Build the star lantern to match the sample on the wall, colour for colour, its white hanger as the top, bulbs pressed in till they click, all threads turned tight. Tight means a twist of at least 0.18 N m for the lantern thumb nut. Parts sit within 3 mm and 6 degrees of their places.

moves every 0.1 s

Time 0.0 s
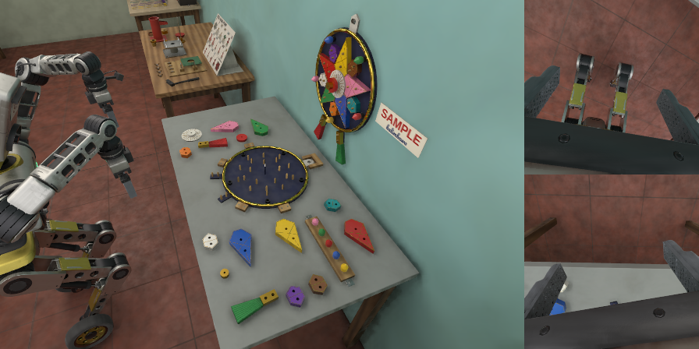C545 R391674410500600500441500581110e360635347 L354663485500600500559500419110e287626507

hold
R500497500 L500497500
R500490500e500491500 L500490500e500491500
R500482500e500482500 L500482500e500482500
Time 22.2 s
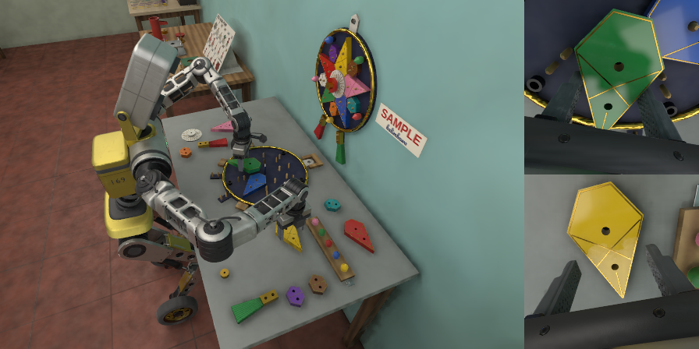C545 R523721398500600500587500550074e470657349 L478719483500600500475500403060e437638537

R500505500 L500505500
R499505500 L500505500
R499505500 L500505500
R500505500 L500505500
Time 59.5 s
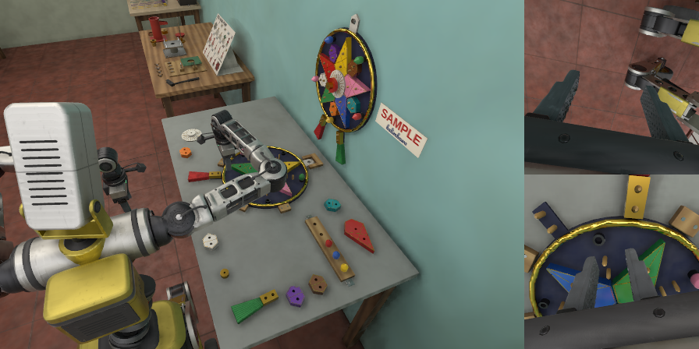C545 R462706467500600500464500593031e506662411 L380707416500600501536501407070e316633390

B516500474
R501500500 B522499460
B528499448
R501501500 L501500500 B533498439
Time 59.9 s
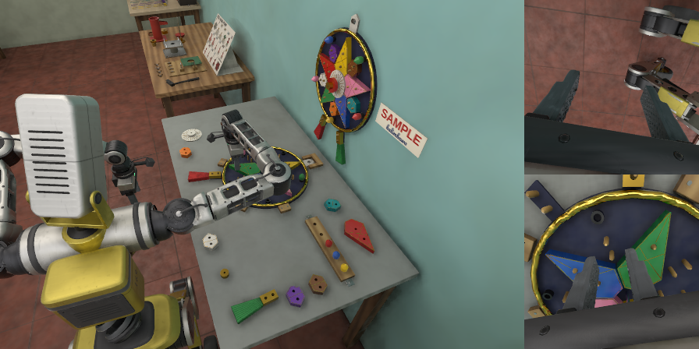C545 R474706468500600500475500597031e510662406 L386707426500600501525500403070e319633408

R501501500 B537498432
R501501500500501500500 B539497427
B540497426
B539497428
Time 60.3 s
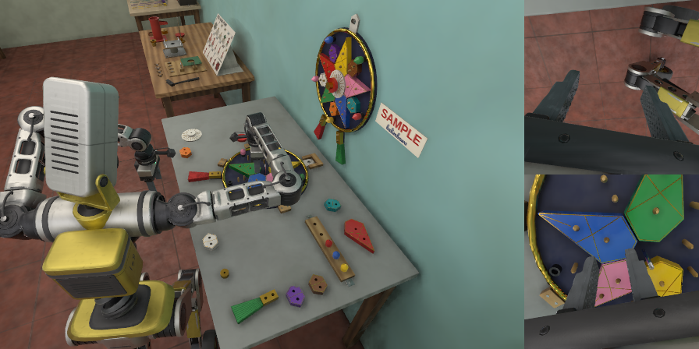C545 R495706464500600500497500600031e517663396 L400707443500600500504500400070e331633439

B537498432
B533498439
B528498448
B522499460
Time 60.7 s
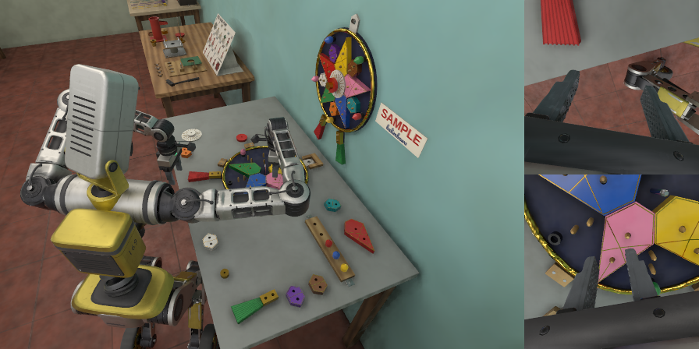C545 R512706458500600500516500599031e522663387 L415707454500600500485500401070e346633463

R499499500 B515500473
L499500500 B507500487
R499499501500499500500 L499500500
hold
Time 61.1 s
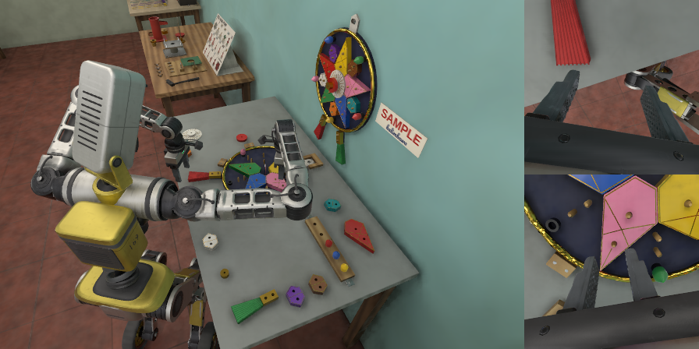C545 R517706455500600500520500598031e522662384 L420707457500600500480500402070e351633469

hold
hold
R504500491500503501504
R510500480500507501500
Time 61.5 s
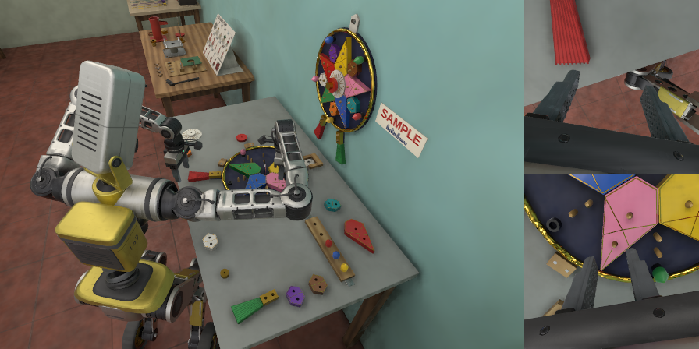C545 R517706454499600500521500598035e522663383 L419707457500600500480500402070e351633469

R519500465501513502500
R526500452501518503500
R530500443501520503500
R531500441501521503500
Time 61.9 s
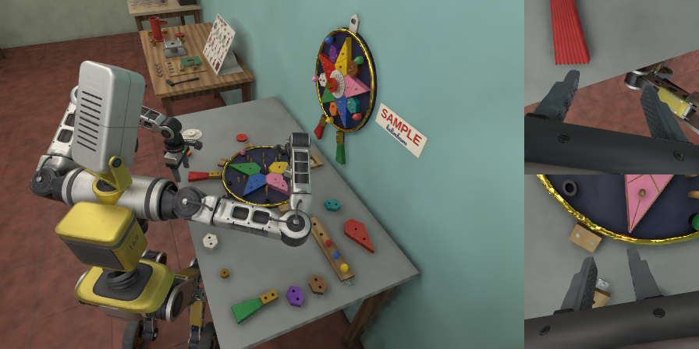C545 R527706435496600502544500590035e520673366 L419707457500600500480500402070e351633469

R532500440502522503500e481516454
R533501440502523503500e479500454
R532500439502522503500e478489457
R532500440502522503500e478481462
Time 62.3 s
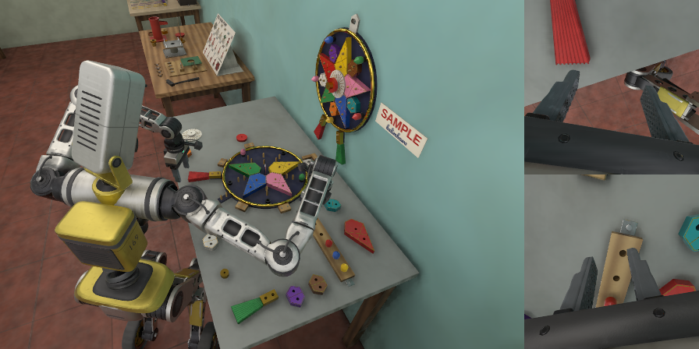C545 R541706409492599508571500570035e511675346 L419707457500600500480500402070e351633469

R533502440502522502500e477476466
R533505442502521501500e480477473
R529513449502519501500e484489482
R523518459502515501500
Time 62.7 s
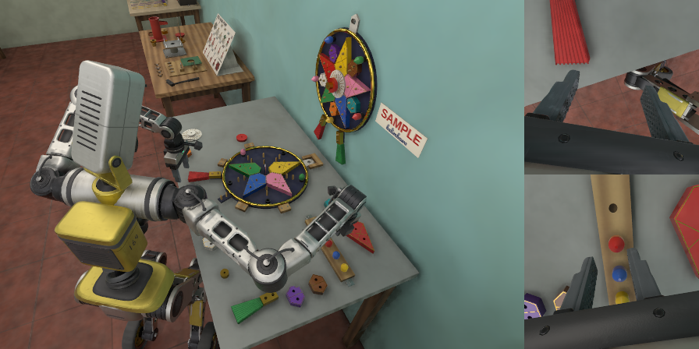C545 R555709384493599514589500545035e502667334 L419707457500600500480500402070e351633469

R514517475501509500500
R506512489500504500500
R501506497
R500502500
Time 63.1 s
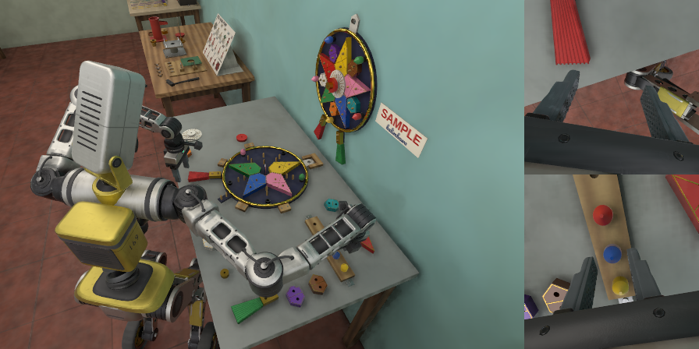C545 R559714377493598516593500537035e501668333 L419707457500600500480500402070e351633469

hold
hold
R499506501501500499500
R499512501
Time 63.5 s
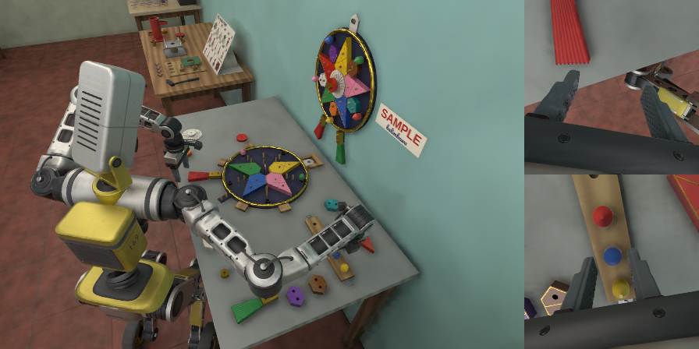C545 R559716378494598516593499537035e500669332 L419707457500600500480500402070e351633469

R500516500
R500516500
R500514500
R500510500
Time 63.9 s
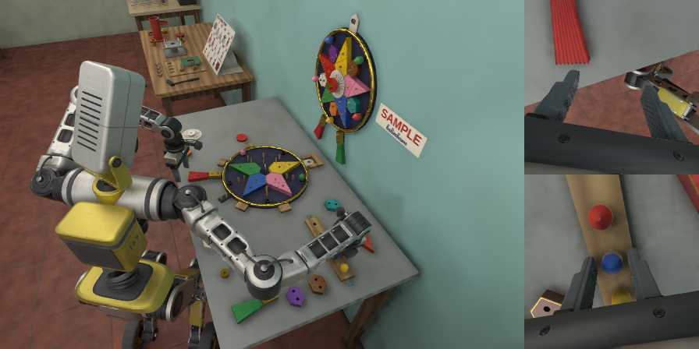C545 R559723378494598517593499537035e500670332 L419707457500600500480500402070e351633469

R500506500
hold
hold
hold
R500500500500500500480
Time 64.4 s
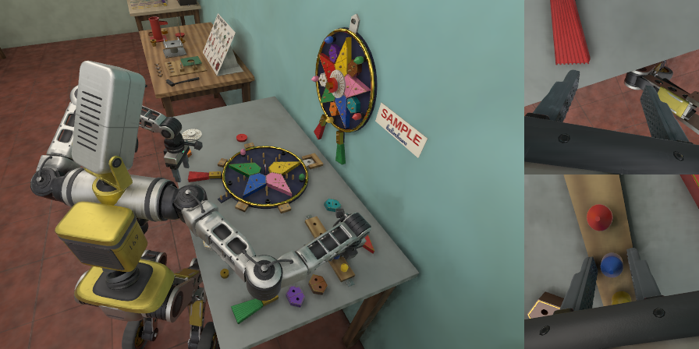C545 R559724378494598517593499537035e500671332 L419707457500600500480500402070e351633469

hold
hold
hold
R500491500500500500492e501502501
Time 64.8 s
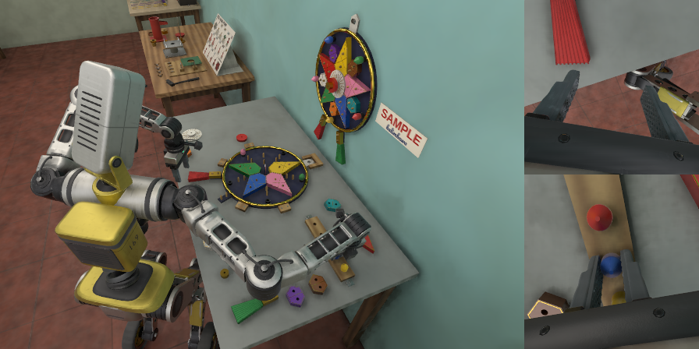C545 R559723377494598517593499537021e500671332 L419707457500600500480500402070e351633469

R500476500500500501500
R498469505499501501500
R496472514499503500500
R492480529500506500500
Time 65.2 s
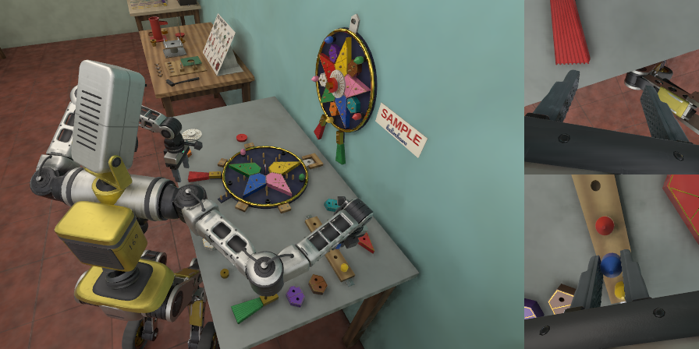C545 R558711382495599516594500533021e501668333 L419707457500600500480500402070e351632469

R488488545500509500500e511498511
R485494557500511500500e516500517
R483498563500512500500e518499522
R482500565501513500500e520499526
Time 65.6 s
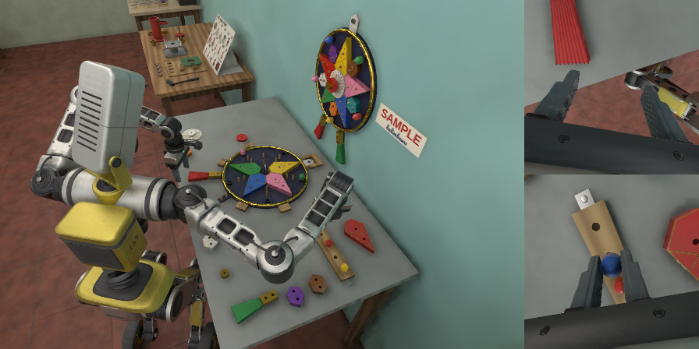C545 R551709407497599516598500517021e507667340 L419707457500600500480500402070e351633469

R482500565501514500500e522499533
R483500564501514500500
R483500564500513500500
R483500564500513500500
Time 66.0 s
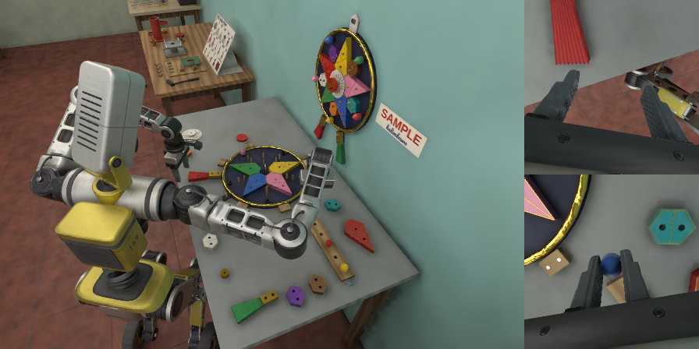C545 R543709435500599517600500497021e517666356 L419707457500600500480500402070e351633469

R483500564500513500500
R482500564501513500500
R482500564501513500500
R483500564501513500500
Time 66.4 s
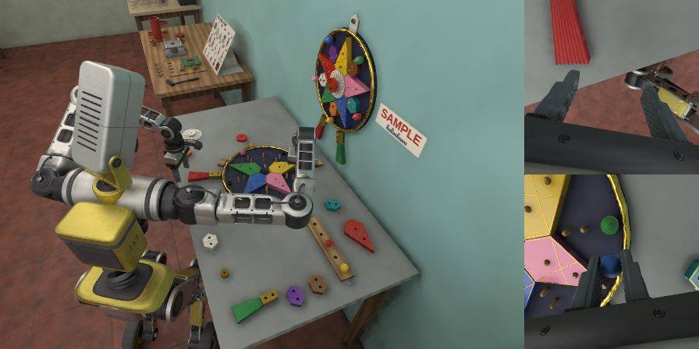C545 R535709463503599517598501478021e522667380 L419707457500600500480500402070e351633469

R483500564500513499500e498500561 Le500500500
R483503564500513499500
R483506564501514499500
R484513562501513500500
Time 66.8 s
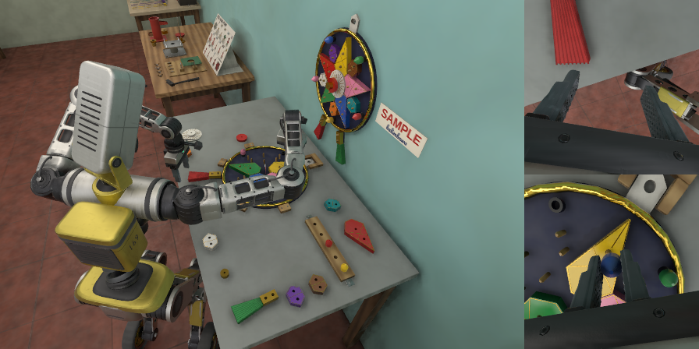C545 R527711491507599516591500459021e519667408 L419707457500600500480500402070e351633469

R484519560500512500500
R487519550500510499500
R491514535501507499500
R496508519501504499500
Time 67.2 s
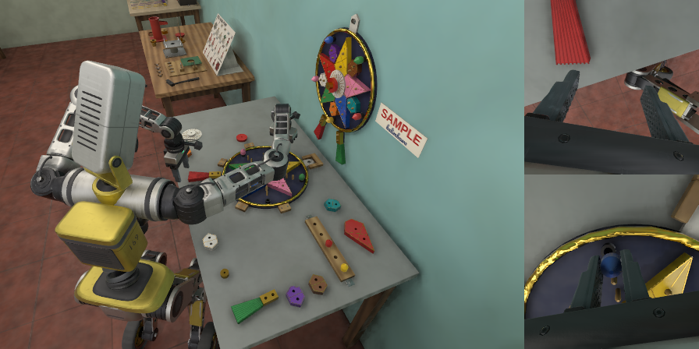C545 R521718510509599514585500447021e508669429 L419707457500600500480500402070e351633469

hold
R501501501
hold
hold
hold
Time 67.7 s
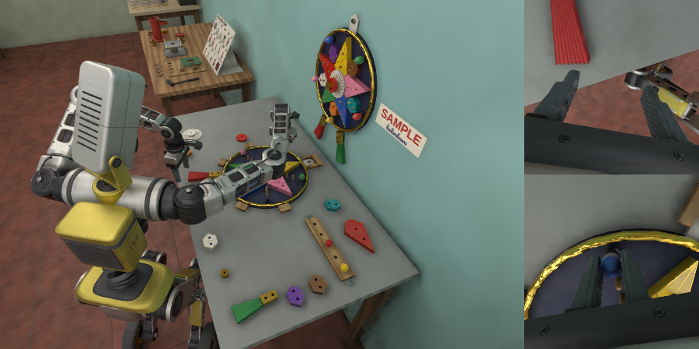C545 R522719511509598515585500447021e507669431 L419707457500600500480500402070e351633469

R501502500500501501500
R501503500
R501504500
R500504500
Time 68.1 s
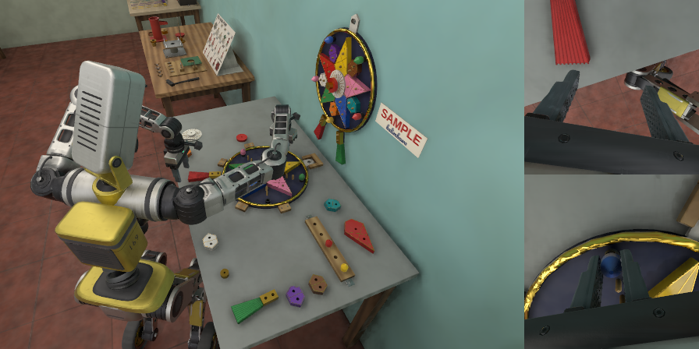C545 R522720511509599514584500446021e506670431 L419707457500600500480500402070e351633469

R500505500
R500505500
R501504500
R501504500
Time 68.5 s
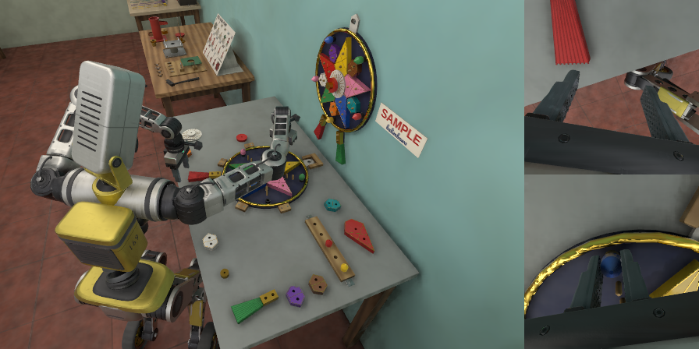C545 R522722511508599514584501446021e506671431 L419707457500600500480500402070e351633469

R501504500
R500505500
R500505500
R500506500
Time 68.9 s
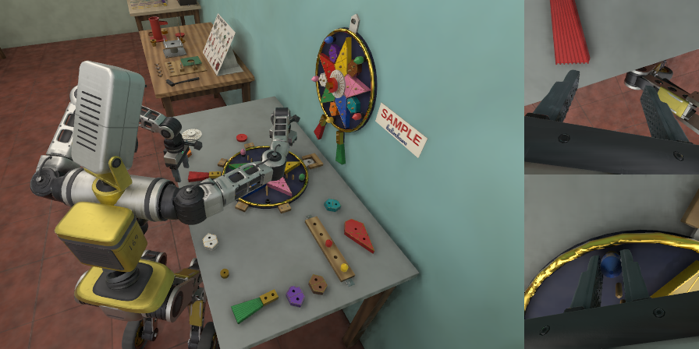C545 R522723511509598515584500446021e506671431 L419707457500600500480500402070e351633469

R501508500500500500500
R501510500
R501512500
R501513500
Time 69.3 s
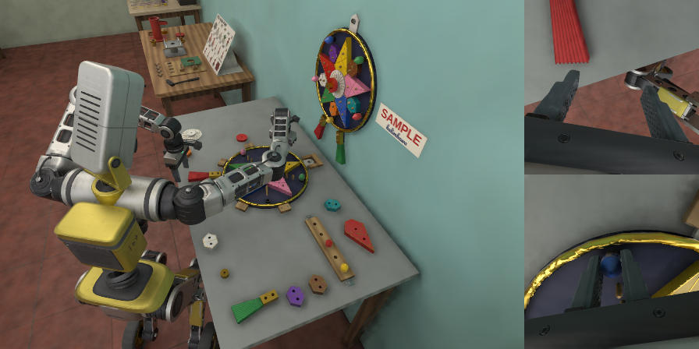C545 R522723511509598515584501446021e507671431 L419707456500600501480501402070e351633469

hold
R501502501500500500500
hold
hold
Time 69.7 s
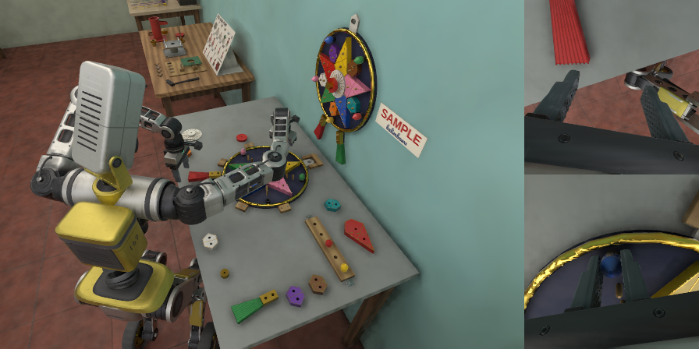C545 R522723511509598515584500446021e507671431 L419707457500600500480500402070e351633469

hold
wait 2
R500500500
hold
hold
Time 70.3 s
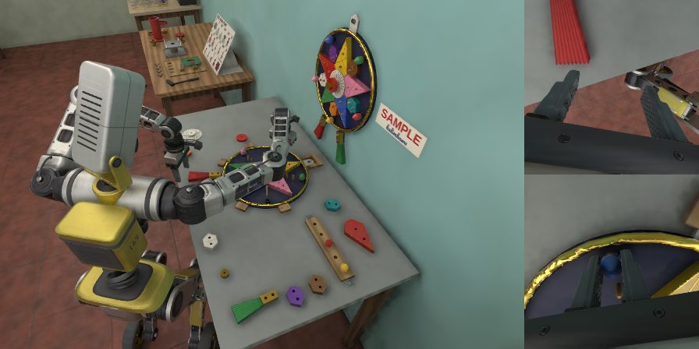C545 R522723511509598515584500446021e507671431 L419707457500600500480500402070e351633469

hold
hold
R500501500500500500510
hold
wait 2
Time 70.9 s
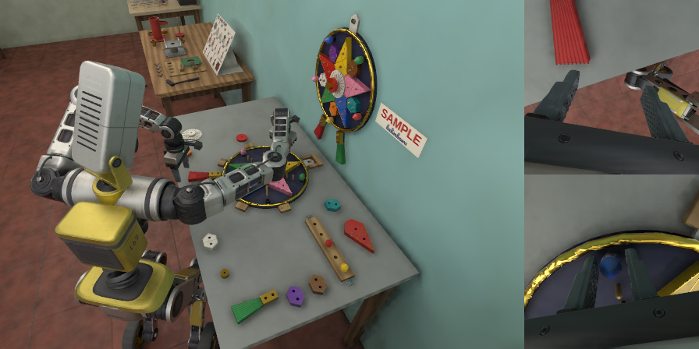C545 R522723511509598515584500446031e507671431 L419707457500600500480500402070e351633469

R500492500
R500475500499500500500
R503465496499502500500
R507467488499506500500
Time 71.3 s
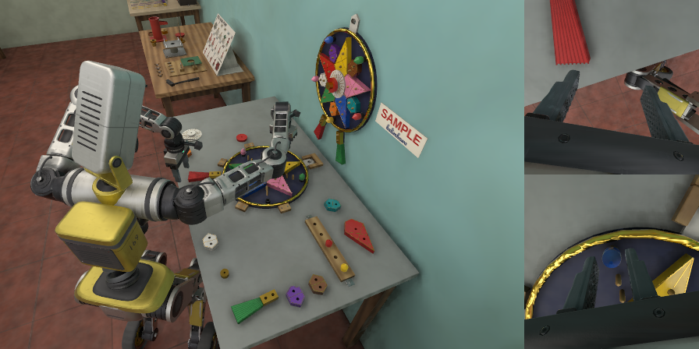C545 R522714510510598514584500445031e507668431 L419707457500600500480500402070e351633469

R515474474499513501500
R523480458499522502500
R530487446498529502500
R534494440498532502500
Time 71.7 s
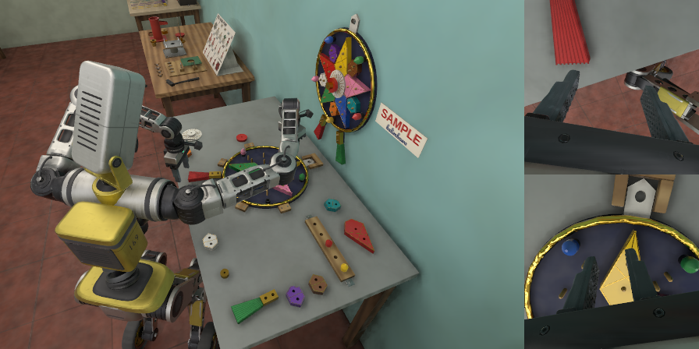C545 R532705493511599510563500423031e515665418 L419707457500600500480500402070e351633469

R534498439498533502500
R534500438498533503500
R534500438499532503500
R534500438499532503500
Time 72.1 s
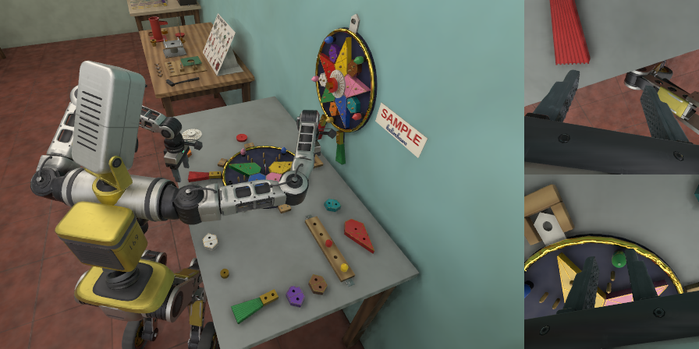C545 R547705467511599503519501402031e521666398 L419707457500600500480500402070e351633469

R533501438499533503500
R533504439499533503500
R533509439500533503500
R533514439500532502500
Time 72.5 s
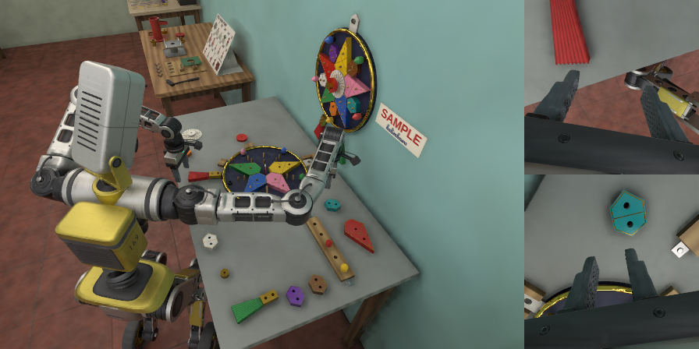C545 R561707440506600498470500405031e522666380 L419707457500600500480500402070e351633469

R533517440501532502500
R533518440501532502500
R533519441501532502500
R532518443502531501500e498503486
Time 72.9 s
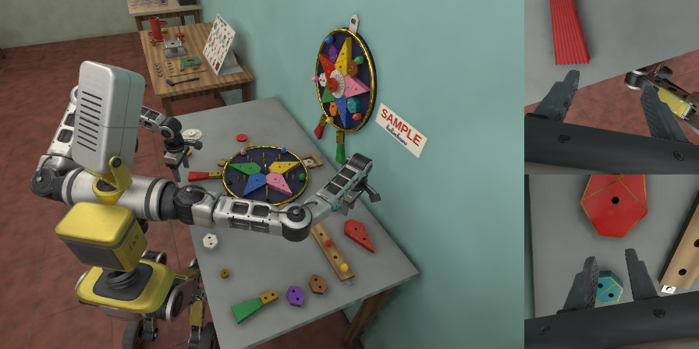C545 R576714414501600498428499430031e521666368 L419707457500600500480500402070e351633469

R528516451502527501500
R519511466501519501500
R511506482500510500500
R505502493
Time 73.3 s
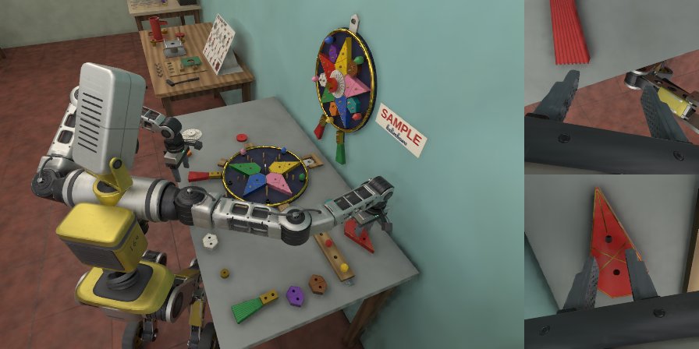C545 R585719398499600500411499455031e520667367 L419707457500600500480500402070e351633469

R501500498
R500500500500500500500
hold
hold
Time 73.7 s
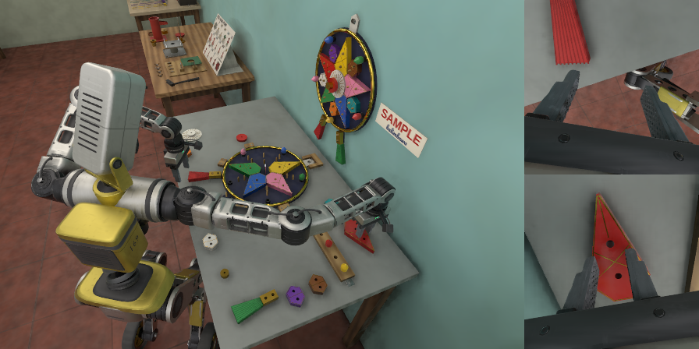C545 R585720398499600500411499455031e520667367 L419707457500600500480500402070e351633469

R499501501500500499540
R498502501500500499540
R499504501500500500537
R500507501500500500500
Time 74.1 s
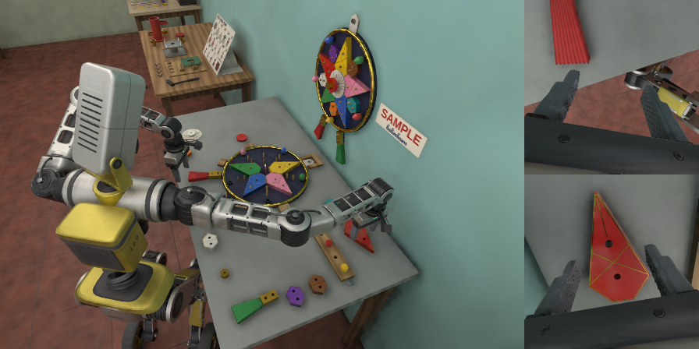C545 R585721398500600500410500455074e520667366 L419707457500600500480500402070e351633469

R500511501
R500513499
R500512500
R500510500
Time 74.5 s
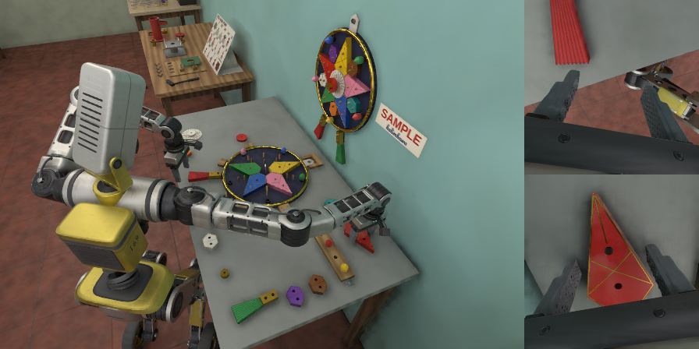C545 R585726398500600500410500455074e520667366 L419707457500600500480500402070e351633469

R500506500
hold
hold
R500499500500500500483
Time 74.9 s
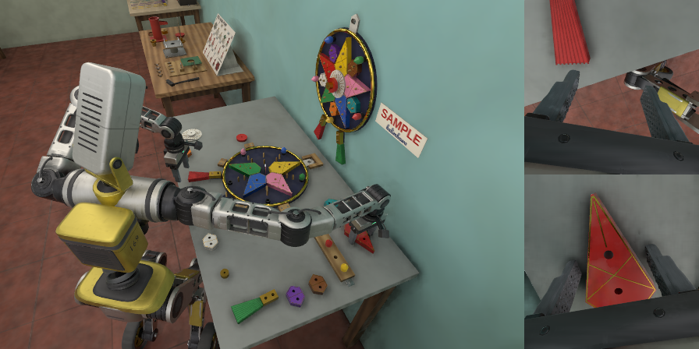C545 R585727398500600500411500455074e520667366 L419707457500600500480500402070e351633469

hold
R500500500
hold
R500497500500500500496
R500483500
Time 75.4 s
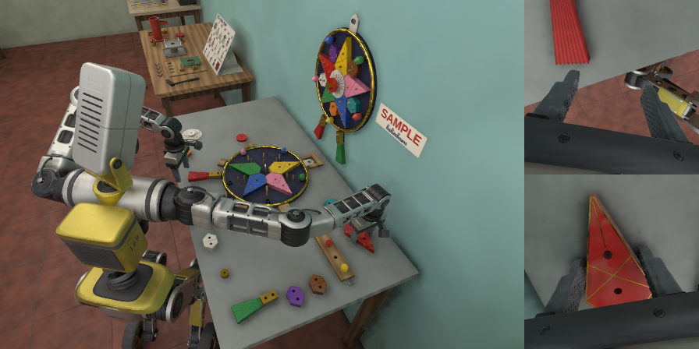C545 R585727398500600500411500455059e520667366 L419707457500600500480500402070e351633469

R499469502
R495466507500496500500
R489471513500490500500
R479478524500481500500
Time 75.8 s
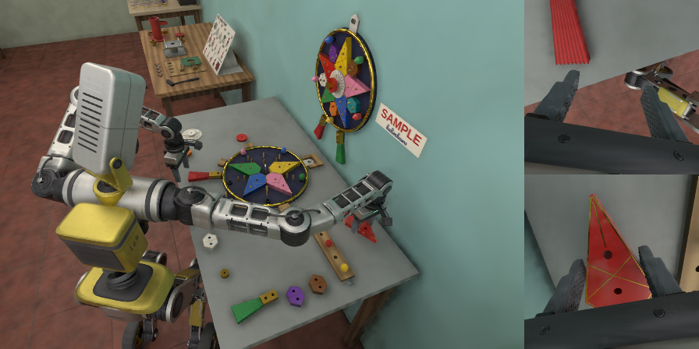C545 R583713401501600500414500449059e520666365 L419707457500600500480500402070e351633469

R471483535500473501500
R466489541499469501500
R465494543500468501500
R465498543500467501500
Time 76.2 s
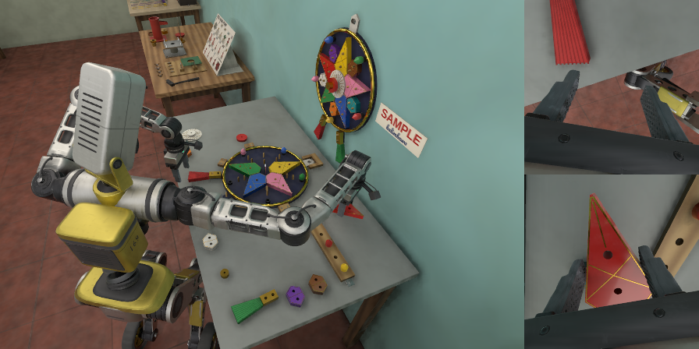C545 R569708417500600499444500417059e520666366 L419707457500600500480500402070e351633469

R464500543500467500500
R464501544500467500500
R464500544501467501500
R465500543501468501500
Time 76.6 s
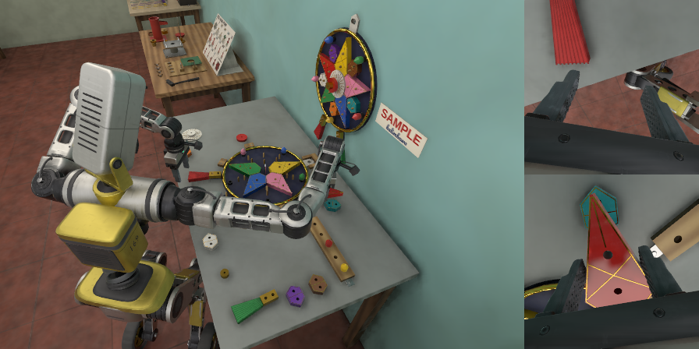C545 R553708436501600500491500400059e521667373 L419707457500600500480500402070e351633469

R465500543500468501500e503500526
R465500543500467500500e503498530
R464500543500467500500e501498532 Le501497500
R464501543500468500500e499501535
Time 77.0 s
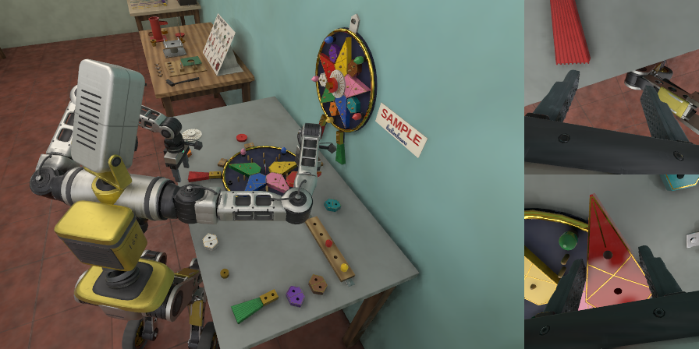C545 R537708455500600499540499408059e522667386 L419707457500600500480500402070e351632469

R465499544501468500500e498500537
R465500543500467501500e495499539 Le500499499
R465500543500467501500
R465499543501468500500
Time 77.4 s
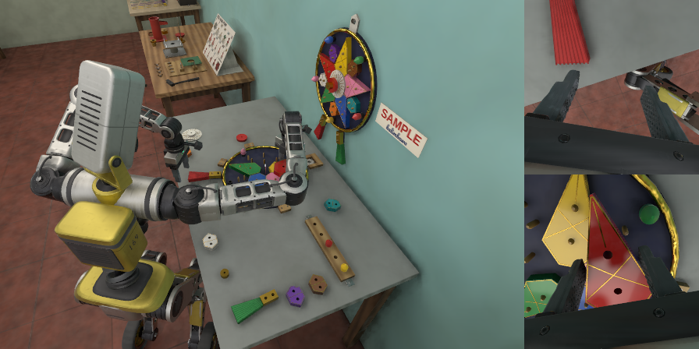C545 R522708474500600499579500438059e520666403 L419707457500600500480500402070e351632469

R465499543501468500500
R464500543500467500500
R465501542500468500500
R470504537501472500500
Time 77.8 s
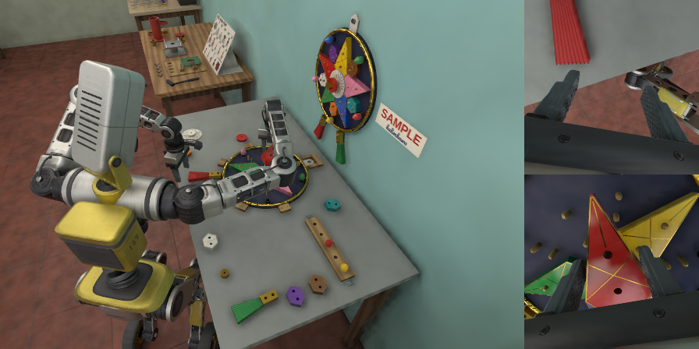C545 R506708492500600499599500483059e513666422 L419707457500600500480500402070e351632469

R476508530501477500500
R485516518500486500500
R493520508500494500500
R499517502
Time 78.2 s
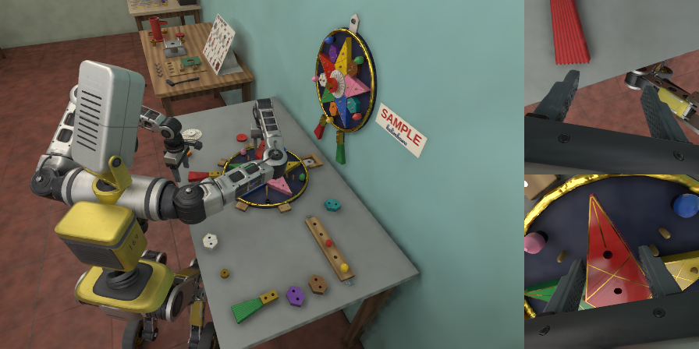C545 R499714501500600500600500506059e507668430 L419707457500600500480500402070e351632469

R500511500
hold
hold
R500500500
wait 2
R500501500
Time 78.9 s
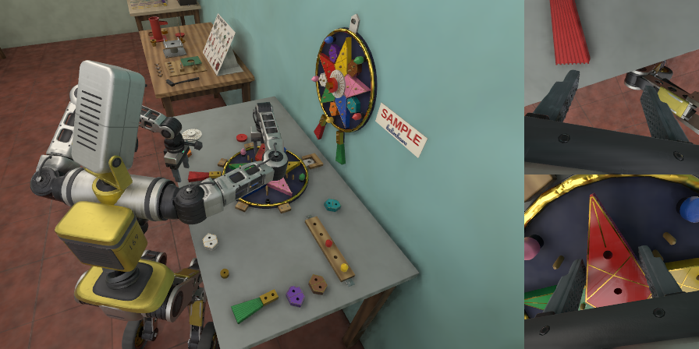C545 R499717501500600500600500506059e508669430 L419707457500600500480500402070e351632469

R500503500
R500505500
R500505500
R500505500
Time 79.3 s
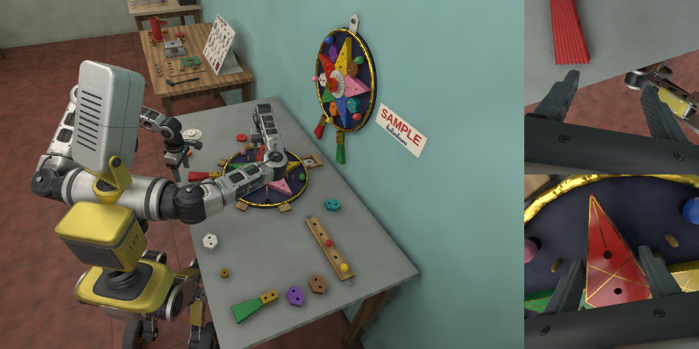C545 R499719501500600500600500506059e508670430 L419707457500600500480500402070e351632469

R500505500
R500505500
R500505500
R500505500
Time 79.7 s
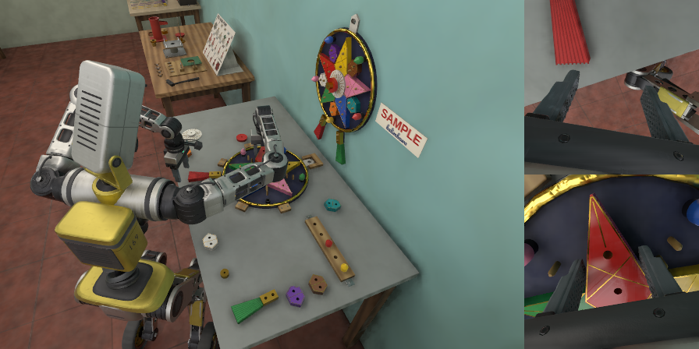C545 R499721501500600500600500506059e508671430 L419707457500600500480500402070e351632469

R500505500
R500505500
R500505500
R500505500
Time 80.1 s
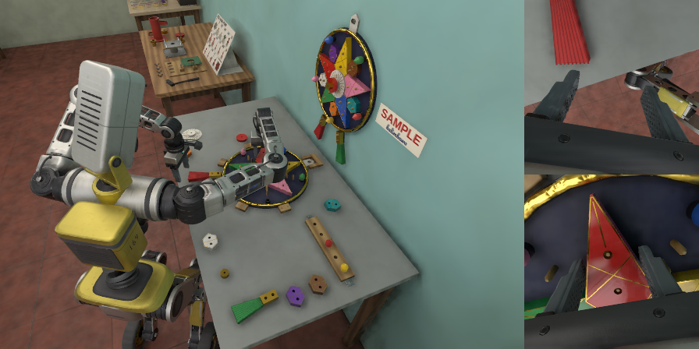C545 R499724501500600500600500506059e508672430 L419707457500600500480500402070e351632469

R500505500
R500506500
R500505500
R500503500
